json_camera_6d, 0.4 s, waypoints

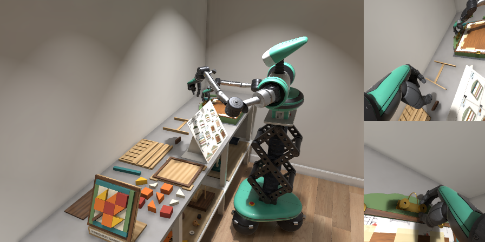R 215 -178 2710, 0 91 42, -75 -28 60, 17, tips 13 32 124, 24 64 125, 6 63 124, -9 40 59, -21 40 54. L 96 -188 2096, 0 90 43, 52 37 -77, 20, tips 15 -22 124, 15 -71 125, 6 -43 74, -10 -41 66, -21 -39 60. Base. Camera 1089, 0 -90 -43
{"right": {"position": [0.215, -0.178, 2.710], "rotation": [-0.663, 0.315, -0.679, -0.748, -0.281, 0.601], "gripper": 0.017, "thumb": [0.013, 0.032, 0.124], "index": [0.024, 0.064, 0.125], "middle": [0.006, 0.063, 0.124], "ring": [-0.009, 0.040, 0.059], "little": [-0.021, 0.040, 0.054]}, "left": {"position": [0.096, -0.188, 2.096], "rotation": [0.856, -0.228, 0.463, 0.516, 0.370, -0.772], "gripper": 0.020, "thumb": [0.015, -0.022, 0.124], "index": [0.015, -0.071, 0.125], "middle": [0.006, -0.043, 0.074], "ring": [-0.010, -0.041, 0.066], "little": [-0.021, -0.039, 0.060]}, "base": [0.000, 0.000, 0.000]}

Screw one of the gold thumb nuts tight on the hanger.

{"right": {"position": [0.215, -0.178, 2.710], "rotation": [-1.000, -0.008, 0.024, 0.025, -0.427, 0.904], "gripper": 0.002, "thumb": [0.016, 0.041, 0.121], "index": [0.023, 0.058, 0.123], "middle": [0.006, 0.060, 0.123], "ring": [-0.010, 0.041, 0.057], "little": [-0.021, 0.041, 0.052]}, "left": {"position": [0.096, -0.187, 2.096], "rotation": [0.862, -0.223, 0.456, 0.507, 0.374, -0.777], "gripper": 0.020, "thumb": [0.015, -0.023, 0.124], "index": [0.015, -0.072, 0.125], "middle": [0.006, -0.043, 0.073], "ring": [-0.010, -0.041, 0.065], "little": [-0.021, -0.039, 0.060]}, "base": [0.000, 0.000, 0.000]}
